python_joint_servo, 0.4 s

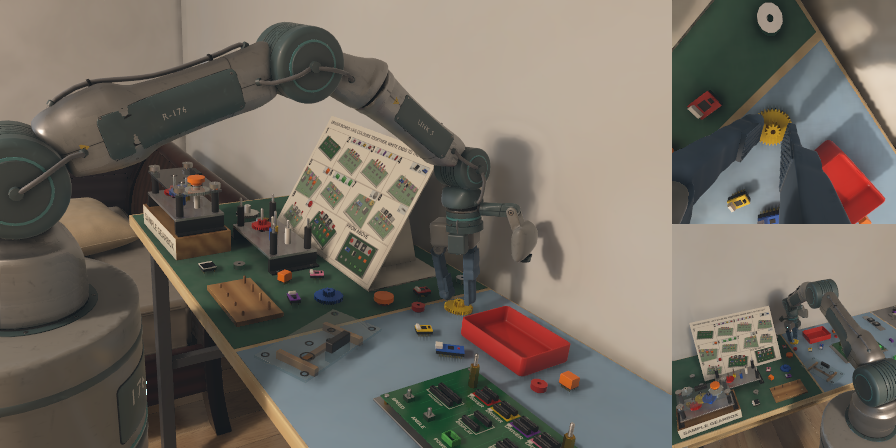R joints -24 65 61 -10 50 155, 719 266 830, 13 -8 -99, 81 -57 15, 26. Torso joints 199. Base. Camera 355 -786 1363, 10 93 -35, 100 -9 5
arm.servo_j([-0.412, 1.130, 1.056, -0.169, 0.873, 2.697])
arm.gripper.move(0.026)
torso.move(0.199)
base.move(0.000, 0.000, 0.000)

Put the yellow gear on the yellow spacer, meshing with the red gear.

arm.servo_j([-0.411, 1.152, 1.047, -0.169, 0.860, 2.698])
